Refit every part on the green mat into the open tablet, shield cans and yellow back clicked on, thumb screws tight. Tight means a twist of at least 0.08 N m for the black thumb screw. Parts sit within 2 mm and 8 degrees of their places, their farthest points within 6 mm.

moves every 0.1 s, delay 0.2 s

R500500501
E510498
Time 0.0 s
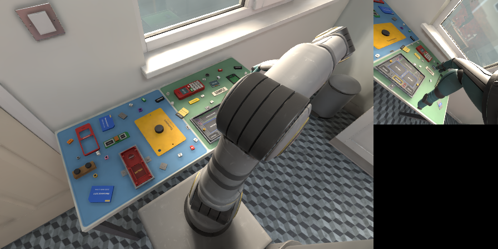C554 R563601361500600500444500583081t513490603i518589604m503590605e527543286 E467555

E536492
E568485
E594480
E601478
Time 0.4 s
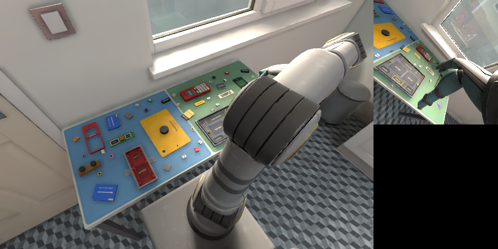C554 R569601359500600500448500585081t513490603i518589604m503590605e529543285 E471554

E586481
E555488
hold
hold
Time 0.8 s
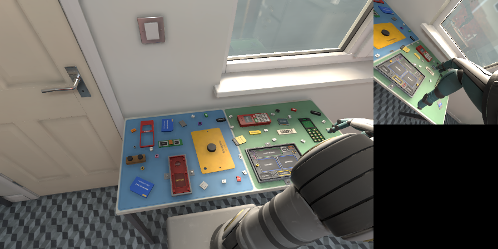C550 R609605319500600500487500599081t513490603i518589604m503590605e543548268 E494549

hold
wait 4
Ri499500500m500493500
Ri497500500m500474495
Ri496500500m501456478
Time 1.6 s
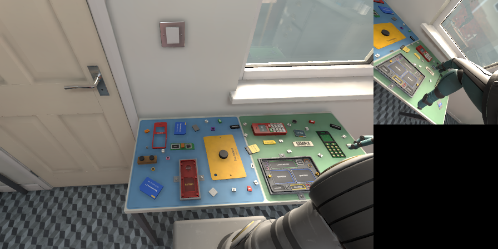C548 R618606316500600500494500600081t513490603i518589604m503590605e548549269 E497548

Ri496500500m502457461
Rm501475464
Rm500492480
Rm500499493
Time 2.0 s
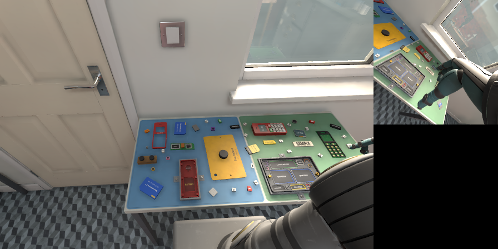C548 R618606316500600500494500600068t513490603i515589604m504552592e548549269 E497548

hold
hold
R500504501e500504500
R500511501e500511500
R500519501e500519500
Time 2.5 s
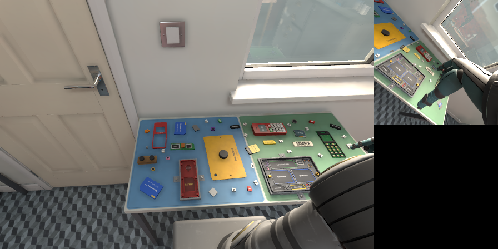C548 R618606316500600500494500600061t513489603i513589604m505537563e548549269 E497548

R500527501e500524500
R500532501e500526500
R500531501e500527500
R500528500e500527500
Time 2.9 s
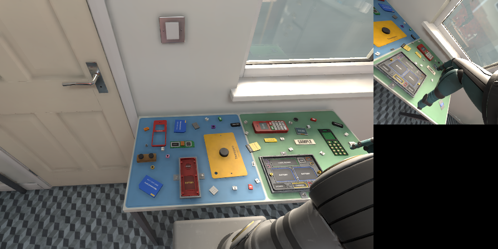C548 R616606311500600500495500600061t513489603i513589604m505537563e546548265 E497548

R500526500e500527500
R500527500e500527500
R500527501e500527500
R500527501e500527500
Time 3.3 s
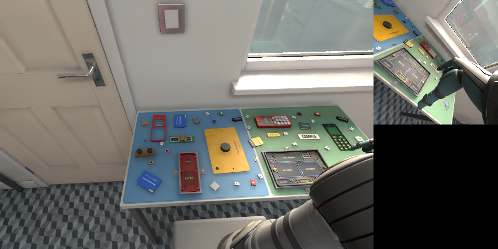C548 R619608309500600500494500600061t513489603i513589604m505537563e549549263 E497548

R500526501e500527500
R500525501e500527500
R500525501e500527500
R500522501e499527499
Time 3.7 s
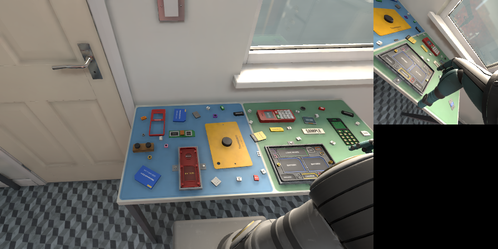C548 R618608312500600500494500600061t513489603i513589604m505537563e548549265 E497548

R500516501e499522499
hold
hold
hold
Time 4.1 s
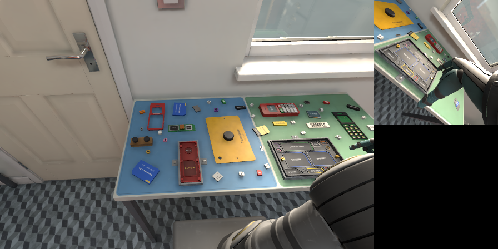C548 R618606313500600500495500600061t513489603i513589604m505537563e548548267 E497548

hold
R497501506t500504501i500492500
R493502513t500508500i500486493
R487503525t500511496i500485488
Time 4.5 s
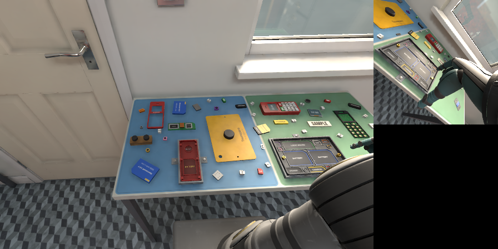C548 R618605313500600500495500600061t513490603i513588604m505537563e548547267 E497548

R481504536t500513490i500489488
R473505549t500512487i501490493
R465506557t500511490i501490498
R458506562t500511495i500496500
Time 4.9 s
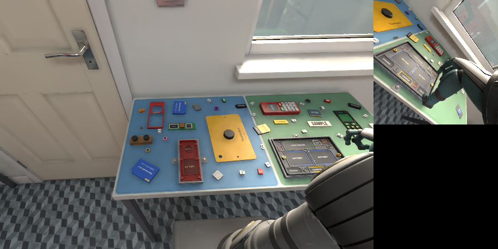C548 R613606321500600500495500600036t513505598i513569593m505537563e546547267 E497548

R453506561t500505499i500499500
R449505558t500506499i501492498m501500498
R445505555t500499500i500498500m501500499
R441505551t501502499
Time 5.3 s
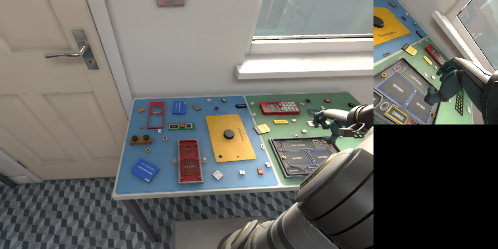C548 R600608341500600500495500600022t513515591i514563592m505537563e544547268 E497548

R438505547i500499500
R435505542t501509498i502490496m500500498
R433505538t500501500i500501500m500500501
R430505534
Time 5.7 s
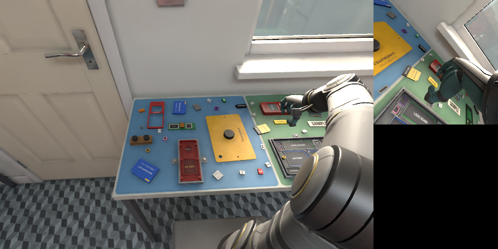C548 R580609358500600500495500600018t514518590i514559591m506537562e542547269 E497548

R428505529
R426505523500501500500
R425505518
R424505513
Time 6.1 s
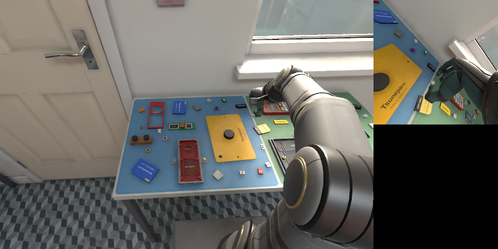C548 R557611369500600500495500600018t514519590i514560591m506537563e540547270 E497548

R423505508
R423507502
R424509497
R426513492
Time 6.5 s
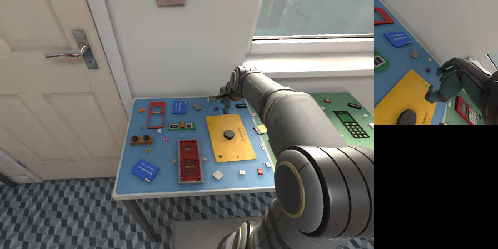C548 R531613373501600499496501600018t514518590i514561591m506537563e539547272 E497548

R431516489
R443521489
R458523490
R474522494
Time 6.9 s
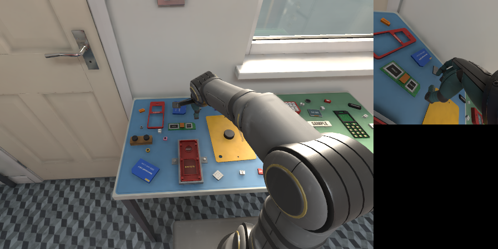C548 R506617371501600499496501600018t514518590i514561591m506537563e537547274 E497548

R487518496
R495511499500500501500
hold
hold
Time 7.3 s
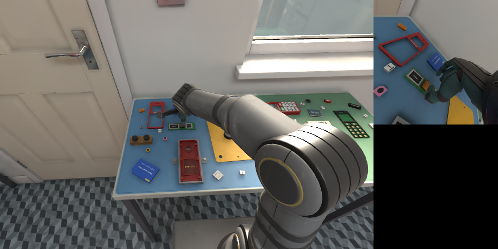C548 R497624369501600500496500600018t514518590i514561591m506537563e536548278 E497548

hold
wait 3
R502499501
hold
hold
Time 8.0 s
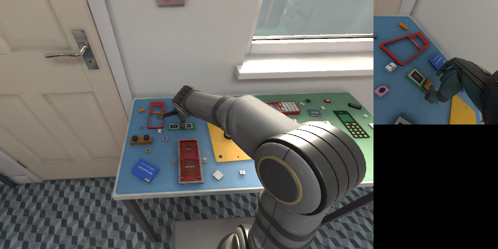C548 R497625369500600500496500600018t514518590i514561591m506537563e536548279 E497548

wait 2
R500501500
R499503498
R499505497
R499506497501500500500
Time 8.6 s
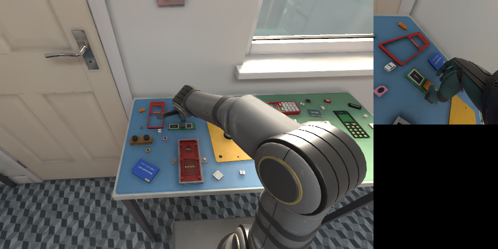C548 R497625369500600500496500600018t514518590i514561591m506537563e536548279 E497548

R499506498
R499506498
R499506499
R500507499
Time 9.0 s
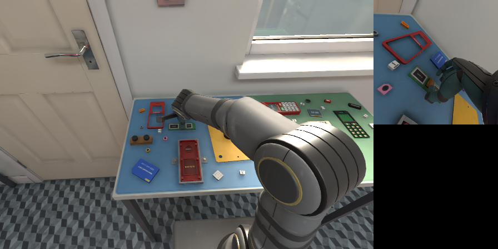C548 R497627368500600500496500600018t514518590i514561591m506537563e536548279 E497548

R500507500
R501507500
hold
hold
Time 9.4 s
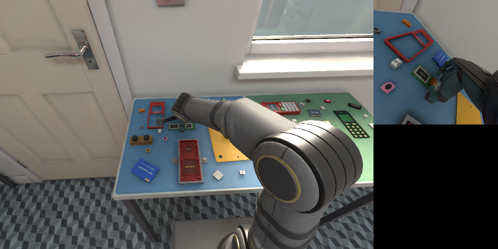C548 R497629367500600500496500600018t514518590i514561591m506537563e536549280 E497548

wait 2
Rt501504500i501495500
hold
Rt500504500i500495500
Ri500495500
